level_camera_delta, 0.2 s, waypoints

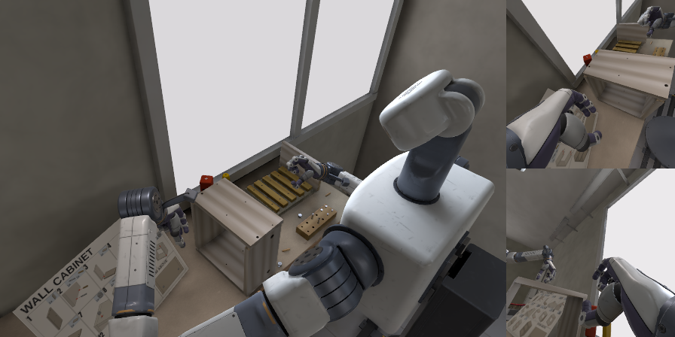R 151 778 897, -81 17 -56, -29 -95 13, 28, tips 16 17 107, 16 76 108, 6 44 74, -10 40 66, -21 39 60. L -162 723 585, 28 95 -12, 14 -17 -98, 36, tips 15 -21 124, 24 -73 126, 7 -73 125, -10 -40 66, -22 -39 59. Base. Camera 1031, 2 64 77, 100 -4 0

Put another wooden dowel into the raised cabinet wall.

R546500540495509483485t501511499i501488500m500500499r500500500l500500500 L504505507492487487499t500500500m500500500r500500500l500500500 B500500500
